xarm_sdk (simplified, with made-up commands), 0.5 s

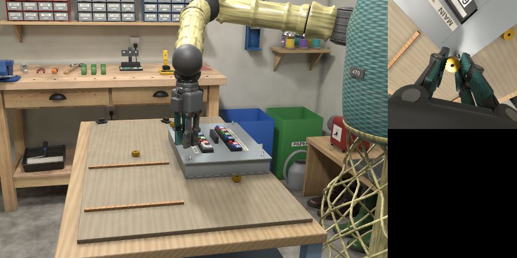R 710 -72 127, 0 0 -100, -43 90 0, 23. Base. Camera 1054 1020 528, -30 -90 -31, -95 31 2
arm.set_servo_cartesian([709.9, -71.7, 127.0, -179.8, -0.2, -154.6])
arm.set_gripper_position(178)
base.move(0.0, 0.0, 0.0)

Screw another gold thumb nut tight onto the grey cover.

arm.set_servo_cartesian([701.7, -58.0, 113.5, -180.3, 0.1, -146.2])
arm.set_gripper_position(105)
base.move(-0.1, 0.0, 0.0)
